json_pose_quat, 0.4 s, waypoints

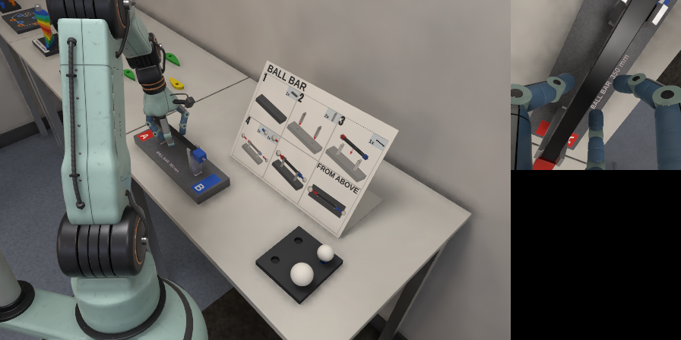R 431 88 111, -3 -16 -99, -82 57 -6, 46, tips 0 -34 147, 25 15 147, -26 15 147. Base. Camera -358 -337 820, 70 16 -70, 23 -97 0
{"arm": {"position": [0.431, 0.088, 0.111], "rotation": [0.050, 0.458, -0.885, 0.062], "gripper": 0.046, "thumb": [0.000, -0.034, 0.147], "index": [0.025, 0.015, 0.147], "middle": [-0.026, 0.015, 0.147]}, "base": [0.000, 0.000, 0.000]}

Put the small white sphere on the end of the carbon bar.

{"arm": {"position": [0.431, 0.088, 0.114], "gripper": 0.048, "thumb": [0.000, -0.033, 0.147], "index": [0.029, 0.016, 0.147], "middle": [-0.029, 0.016, 0.147]}}
